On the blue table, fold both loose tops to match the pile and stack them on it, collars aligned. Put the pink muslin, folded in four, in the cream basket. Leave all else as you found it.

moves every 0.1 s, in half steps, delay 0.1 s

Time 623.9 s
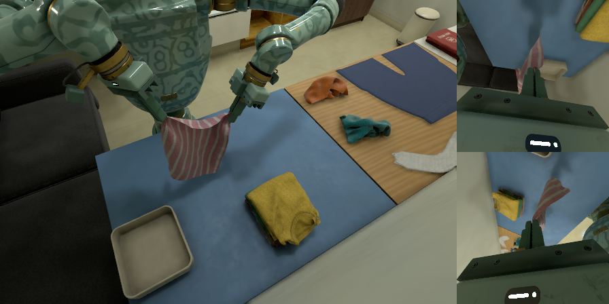C556 R463595335536593496424532556001e373560328 L504619359461589474545494411002e570573428

R494522506508528507500 L516482509504496480500
R494526506510528508500 L517482507505496478500
R495528504510528508500 L515482506507498479500
R495530504508528507500 L514482508507498479500
R495530504508528507500 L512482507505496478500
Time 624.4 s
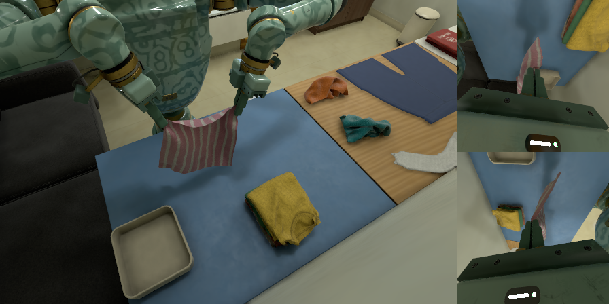C556 R462602337528596495439522576001e375559328 L508614361479595479546490412002e569566424

R496530507508526507500 L510484506504496480500
R497528505508524507500 L510486506505498482500
R498526503506520506500e508510498 L509488505506498485500
R499520502504516505500 L507490504502498488500
R496512503503510502500 L503494502502498492500
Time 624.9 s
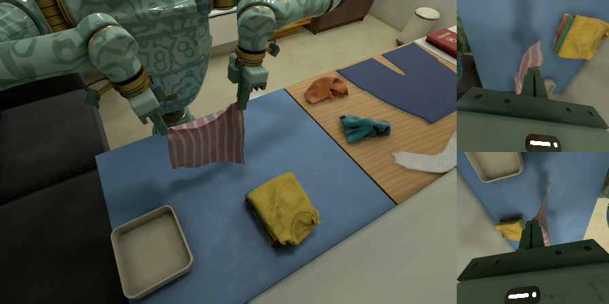C556 R461609337522597495455514588001e378560327 L510611362494598483546487412002e566559419

R498506503502506501500 L502494501500500496500
R499502502 L499498502501500498500
hold
hold
L500498500
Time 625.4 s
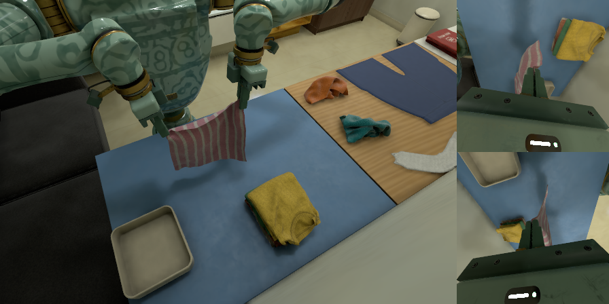C556 R461610338522598495457514589001e378560327 L510610362496599483546487412002e566558419

hold
hold
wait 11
R500500500 L500500500499500497500
R499502497501500498500 L503502499501500494500
R501504494503500495500 L505504496503500490500
